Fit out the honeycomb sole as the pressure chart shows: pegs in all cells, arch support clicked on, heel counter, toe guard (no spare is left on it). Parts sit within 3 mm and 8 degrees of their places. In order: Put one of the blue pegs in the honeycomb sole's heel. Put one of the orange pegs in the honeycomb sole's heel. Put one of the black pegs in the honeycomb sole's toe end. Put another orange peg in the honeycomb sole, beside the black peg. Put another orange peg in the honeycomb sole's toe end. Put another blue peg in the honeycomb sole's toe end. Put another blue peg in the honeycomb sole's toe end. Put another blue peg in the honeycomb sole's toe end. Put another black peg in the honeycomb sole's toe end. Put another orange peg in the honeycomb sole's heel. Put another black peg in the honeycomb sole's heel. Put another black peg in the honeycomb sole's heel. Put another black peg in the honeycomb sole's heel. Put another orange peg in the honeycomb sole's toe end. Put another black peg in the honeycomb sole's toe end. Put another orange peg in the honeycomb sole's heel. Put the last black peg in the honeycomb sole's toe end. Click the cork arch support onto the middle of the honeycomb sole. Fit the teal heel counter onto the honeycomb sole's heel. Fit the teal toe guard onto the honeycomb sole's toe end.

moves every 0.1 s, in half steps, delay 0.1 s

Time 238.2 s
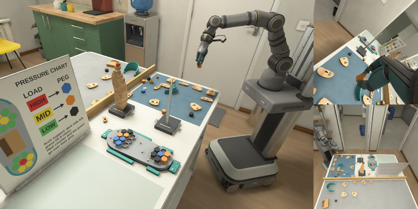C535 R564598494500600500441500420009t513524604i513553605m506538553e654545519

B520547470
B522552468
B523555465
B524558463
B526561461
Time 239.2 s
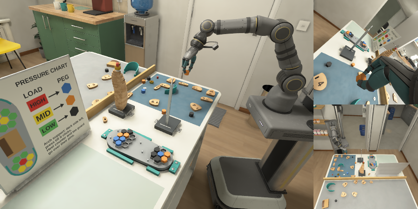C535 R542599468500600500421500439009t513524604i513553605m506538553e637545470

B530569456
B529569457
B529567457
B528566458
B527564459
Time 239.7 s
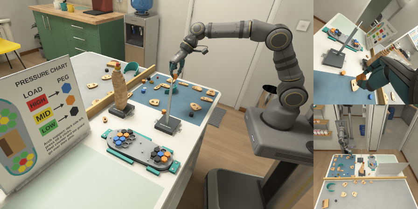C535 R527599456500600500412500452009t513524604i513553605m506538553e621545443

B526562461
B525559463
B523556465
B522553467
B520549469
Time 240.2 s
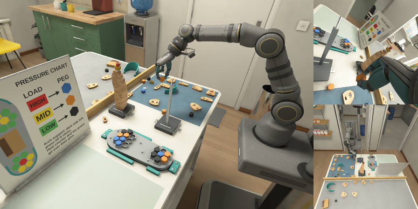C535 R511599448500600500406500465009t513524604i513553605m506538553e602545421

B518544472
B516539475
B514534478
B512529482
B509523486
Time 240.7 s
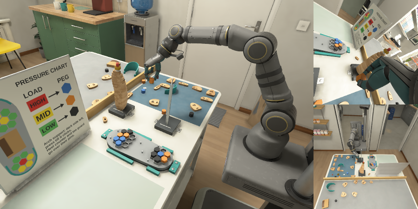C535 R501599444500600500403500474009t513524604i513553605m506538553e588545408

B507518489
B505512492
B502506496
hold
hold
